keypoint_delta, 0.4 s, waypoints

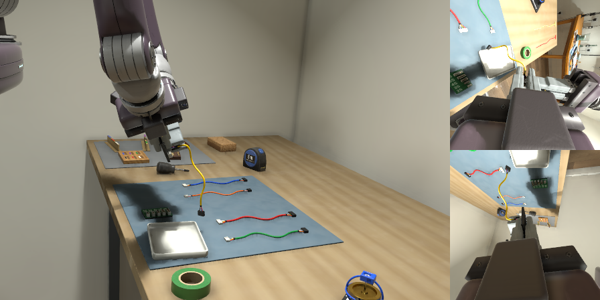R -104 193 770, 13 70 70, -92 34 -17, 8. L -80 202 805, 35 64 -68, -12 -69 -71, 11. Camera 387, 2 25 97, 100 -7 0

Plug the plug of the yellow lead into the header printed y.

R499500500492504498507498501 L501500501499487490503509511
